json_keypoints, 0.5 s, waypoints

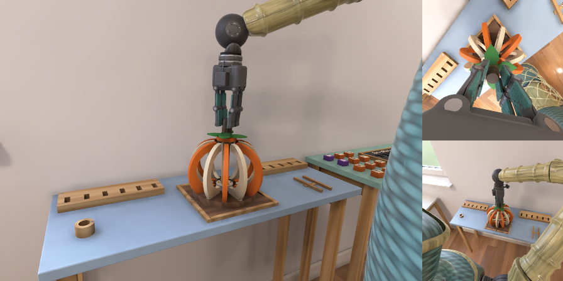R 655 -141 233, 0 0 -100, -93 -36 -1, 26. Camera 106 321 348, 78 -58 -24, -59 -81 3
{"arm": {"points": [654.2, -141.1, 353.5, 676.2, -132.4, 233.6, 633.5, -148.8, 233.3]}}

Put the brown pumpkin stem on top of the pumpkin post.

{"arm": {"points": [655.1, -140.9, 353.2, 672.0, -152.6, 233.3, 638.6, -131.1, 233.0]}}
